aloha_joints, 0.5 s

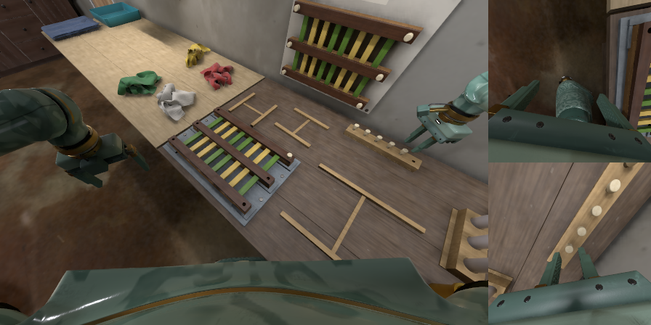R joints 69 67 -60 60 112 -103 -68, 488 -597 81, 1 0 -100, 100 0 1, 33. L joints 66 74 -62 129 118 -113 113, 376 323 128, 0 0 -100, 39 -92 0, 110. Torso joints 297. Base. Camera 152 -2 519, 54 -2 -84, -3 -100 0
[1.159, 1.287, -1.083, 2.246, 2.063, -1.979, 1.971, 1.00, 1.199, 1.175, -1.051, 1.048, 1.951, -1.793, -1.181, 0.30, 0.297, 0.000, 0.000, 0.000]

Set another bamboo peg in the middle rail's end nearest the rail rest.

[1.158, 1.287, -1.082, 2.246, 2.062, -1.979, 1.970, 1.00, 1.143, 1.145, -1.049, 1.005, 1.911, -1.706, -1.237, 0.30, 0.297, 0.000, 0.000, 0.000]
